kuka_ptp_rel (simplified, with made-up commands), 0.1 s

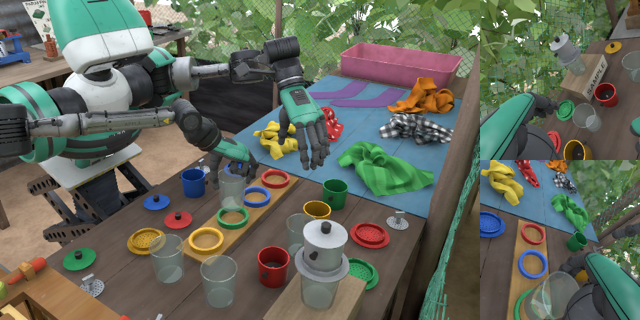R joints -44 147 72 99 112 -47 -1, 555 21 125, -1 0 -100, 47 88 0, 61, tips 15 8 125, 24 84 126, 6 84 125, -10 42 56, -22 42 51. L joints 118 29 -73 72 82 -77 15, 686 78 221, 0 0 -100, -87 49 0, 96, tips 15 12 123, 21 -106 124, 4 -106 125, -13 -107 122, -28 -104 102. Torso joints 101. Base. Camera 1058 -602 649, -53 69 -51, 80 60 -1

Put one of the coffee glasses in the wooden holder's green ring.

R: PTP_REL {A1 -0.01, A2 0.11, A3 -0.05, A4 -0.09, A5 0.01, A6 0.05, A7 -0.01}
R: GRIP(46.1)
L: PTP_REL {A1 0.01, A2 -0.01, A3 0.01, A4 -0.07, A5 0.02, A6 0.00, A7 -0.05}
